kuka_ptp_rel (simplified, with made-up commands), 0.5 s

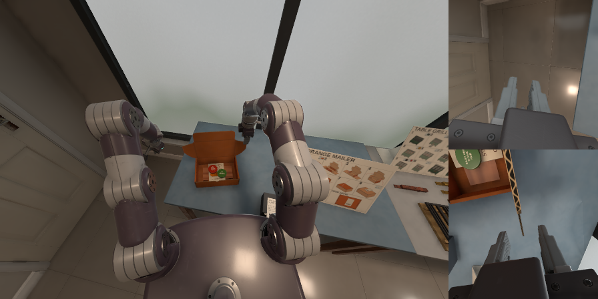R joints -2 32 28 69 -1 45 -87, 557 -175 244, 10 0 -99, 99 -1 10, 43. L joints 8 54 -19 114 -69 20 26, 546 332 218, 32 37 -87, -40 -79 -48, 20. Torso joints 784. Base. Camera 18 -7 872, 60 -6 -80, -9 -100 0

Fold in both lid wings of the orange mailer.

R: PTP_REL {A1 0.02, A2 3.30, A3 -6.76, A4 5.24, A5 -0.01, A6 -1.79, A7 0.00}
L: PTP_REL {A1 -5.10, A2 2.76, A3 -4.69, A4 -6.71, A5 29.04, A6 11.66, A7 -48.63}
SET_torso({t1 3.1})
